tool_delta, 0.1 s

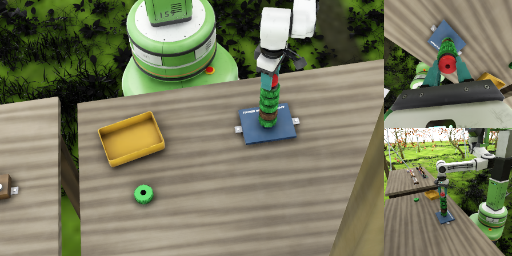R 140 1289 1024, 0 100 0, -49 0 -87, 38. Base. Camera 1522, -5 83 56, 100 6 0

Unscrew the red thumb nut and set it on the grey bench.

R502498499500500443492 B500500500
